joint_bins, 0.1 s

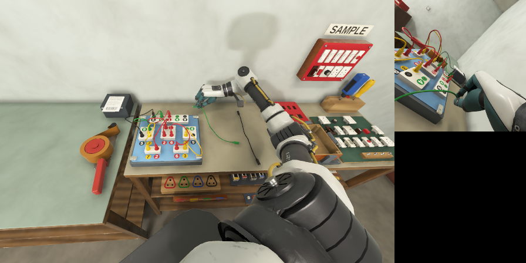R joints 24 59 77 119 -71 -74, 520 -419 105, 37 40 -84, 44 72 54, 0, tips 14 37 126, 16 53 126, 7 44 66, -10 42 59, -22 40 53. Torso joints 284. Base. Head -38 46. Camera 95 -55 578, 48 -42 -77, -61 -79 5

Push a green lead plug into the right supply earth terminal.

134 124 132 116 121 155 0 128 128 128 128 128 128 128 128 128 128 128 128 128 128 128 128 128 128 128 128 128
